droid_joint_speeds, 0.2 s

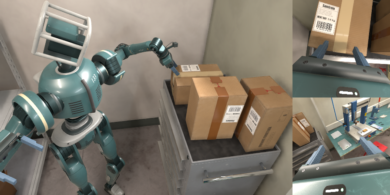R joints -2 54 76 141 -77 94 9, 292 -359 355, 88 34 -34, 37 -93 4, 110. L joints 118 129 -91 133 -114 89 39, 255 562 190, 47 38 -80, 65 -76 1, 77. Torso joints 489. Camera 813 -432 938, -47 59 -65, 79 62 -1

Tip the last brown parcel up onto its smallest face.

[0.00, 0.00, 0.00, 0.00, 0.00, 0.00, 0.00, 0.00, -0.02, 0.02, -0.04, 0.04, -0.09, -0.05, 0.01, 0.30, 0.000]
